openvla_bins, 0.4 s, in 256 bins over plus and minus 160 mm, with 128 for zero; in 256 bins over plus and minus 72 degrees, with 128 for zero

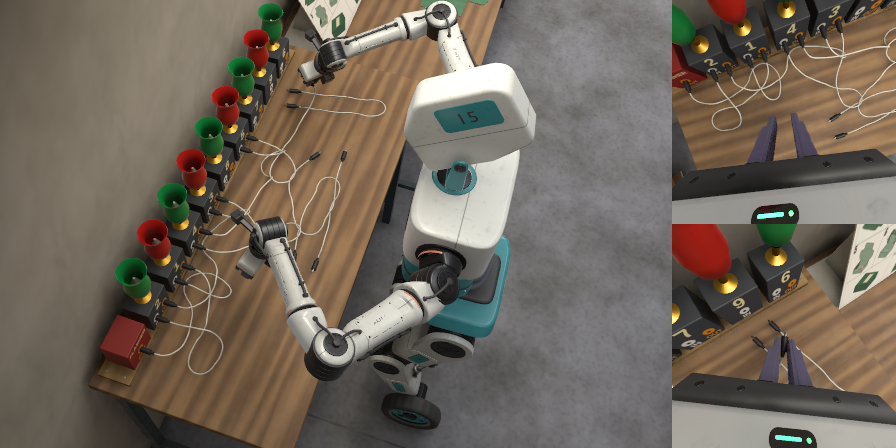R -75 -431 2202, -26 8 96, 87 -41 27, 13. L -210 108 1803, -27 35 90, 51 -74 44, 27. Base. Camera 1804, 3 -50 -87

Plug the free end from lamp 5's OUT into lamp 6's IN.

106 94 169 129 101 80 0 128 128 128 128 128 128 53 128 128 128
